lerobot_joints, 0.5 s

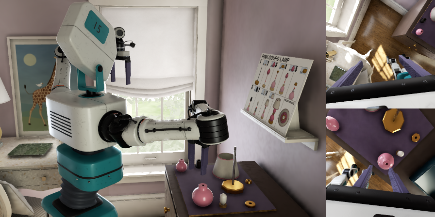R joints 126 72 -122 126 -80 86 -125, 353 -315 1009, 0 0 -100, -9 -100 0, 57. L joints -27 142 50 74 132 -108 25, 438 313 1296, 0 0 -100, 0 -100 0, 128. Torso joints 403. Base. Camera -514 -1009 1544, 67 70 -25, 72 -70 0
{"right_j1.pos": 126.4, "right_j2.pos": 72.3, "right_j3.pos": -122.3, "right_j4.pos": 125.5, "right_j5.pos": -79.8, "right_j6.pos": 86.1, "right_j7.pos": -125.1, "right_grip.pos": 45, "left_j1.pos": -27.2, "left_j2.pos": 142.2, "left_j3.pos": 49.6, "left_j4.pos": 73.6, "left_j5.pos": 132.4, "left_j6.pos": -108.3, "left_j7.pos": 25.1, "left_grip.pos": 100, "t1.pos": 403.1, "forward.pos": 0.0, "left.pos": 0.0, "turn_left.pos": 0.0}

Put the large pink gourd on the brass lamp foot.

{"right_j1.pos": 122.9, "right_j2.pos": 75.7, "right_j3.pos": -124.1, "right_j4.pos": 123.6, "right_j5.pos": -85.0, "right_j6.pos": 84.1, "right_j7.pos": -129.1, "right_grip.pos": 45, "left_j1.pos": -27.2, "left_j2.pos": 142.3, "left_j3.pos": 49.6, "left_j4.pos": 73.3, "left_j5.pos": 132.4, "left_j6.pos": -108.5, "left_j7.pos": 25.0, "left_grip.pos": 100, "t1.pos": 401.8, "forward.pos": 0.0, "left.pos": 0.1, "turn_left.pos": 0.0}
